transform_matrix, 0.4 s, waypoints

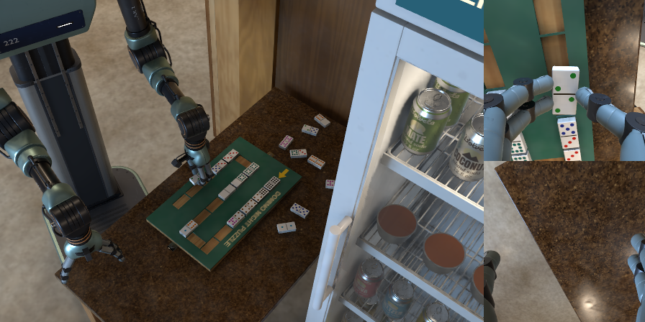R 580 -108 110, 0 0 -100, 0 100 0, 126, tips 0 -75 146, 12 74 147, -12 74 147. L 410 275 56, 0 0 -100, -99 -16 0, 21, tips 0 20 145, 12 -19 146, -12 -18 146. Base. Camera 1370 -104 1398, -55 30 -78, 48 88 0
right matrix: -1.000 0.001 -0.002 0.580 0.001 1.000 -0.001 -0.108 0.002 -0.001 -1.000 0.110; gripper: 0.126; thumb: 0.000 -0.075 0.146; index: 0.012 0.074 0.147; middle: -0.012 0.074 0.147
left matrix: 0.165 -0.986 -0.005 0.410 -0.986 -0.165 0.002 0.275 -0.003 0.004 -1.000 0.056; gripper: 0.021; thumb: 0.000 0.020 0.145; index: 0.012 -0.019 0.146; middle: -0.012 -0.018 0.146
base: 0.000 0.000 0.000

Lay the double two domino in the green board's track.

right matrix: -1.000 0.000 -0.003 0.580 0.000 1.000 -0.001 -0.108 0.003 -0.001 -1.000 0.110
left matrix: 0.333 -0.943 -0.004 0.438 -0.943 -0.333 0.001 0.212 -0.002 0.004 -1.000 0.065; gripper: 0.006; thumb: 0.000 0.010 0.141; index: 0.012 -0.013 0.144; middle: -0.012 -0.010 0.144
